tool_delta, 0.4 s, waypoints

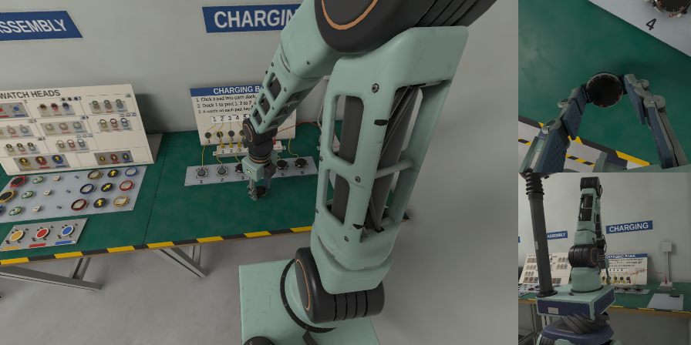R 4 584 369, 1 100 0, 68 -1 74, 56. Base. Camera 651, 0 79 61, 100 0 0

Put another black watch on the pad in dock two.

R609446502500501544490 B500500500
